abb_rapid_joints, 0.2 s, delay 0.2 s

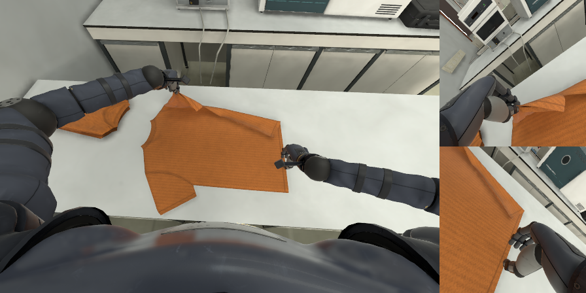R joints 38 65 -86 121 5 -56 85, 404 -256 77, 0 0 -100, 100 0 0, 32, tips 15 23 124, 21 70 125, 4 70 125, -12 70 122, -28 73 109. L joints 67 42 -86 83 34 -48 62, 678 229 182, 15 0 -99, -99 0 -15, 0, tips 13 -41 124, 22 -49 125, 2 -49 126, -13 -47 121, -28 -49 109. Torso joints 933. Base. Head 3 62. Camera 114 3 726, 47 3 -88, 5 -100 0
T_ROB_R: MoveAbsJ [38.3,65.0,-86.5,120.8,5.5,-56.3,85.4], vmax, fine, tool0;
T_ROB_R: g_MoveTo 32.2;
T_ROB_R: Set_thumb [15.2,23.2,124.4];
T_ROB_R: Set_index [21.2,70.3,125.2];
T_ROB_R: Set_middle [3.9,70.5,125.4];
T_ROB_R: Set_ring [-12.3,70.4,121.7];
T_ROB_R: Set_little [-27.6,72.5,109.1];
T_ROB_L: MoveAbsJ [67.1,42.0,-85.8,82.9,33.8,-47.7,62.2], vmax, fine, tool0;
T_ROB_L: g_MoveTo 0.0;
T_ROB_L: Set_thumb [13.4,-40.7,123.9];
T_ROB_L: Set_index [21.5,-49.1,125.3];
T_ROB_L: Set_middle [1.8,-48.8,125.5];
T_ROB_L: Set_ring [-12.6,-47.1,121.4];
T_ROB_L: Set_little [-27.8,-49.4,109.0];
Set_torso [933.3];
Set_base [0.0,0.0,0.0];
Set_head [3.1,62.0];

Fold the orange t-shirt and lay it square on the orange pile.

T_ROB_R: g_MoveTo 32.3;
T_ROB_R: Set_thumb [15.1,23.3,124.4];
T_ROB_R: Set_index [21.3,70.2,125.2];
T_ROB_R: Set_middle [4.3,70.6,125.1];
T_ROB_R: Set_ring [-12.3,70.5,121.7];
T_ROB_R: Set_little [-27.6,72.6,109.0];
T_ROB_L: MoveAbsJ [62.8,46.4,-86.3,92.5,24.3,-49.4,71.3], vmax, fine, tool0;
T_ROB_L: Set_thumb [19.8,-75.7,104.5];
T_ROB_L: Set_index [18.5,-28.4,114.6];
T_ROB_L: Set_middle [5.6,-37.5,119.1];
T_ROB_L: Set_ring [-12.6,-47.9,122.0];
T_ROB_L: Set_little [-27.8,-49.3,109.0];
Set_head [3.3,61.9];
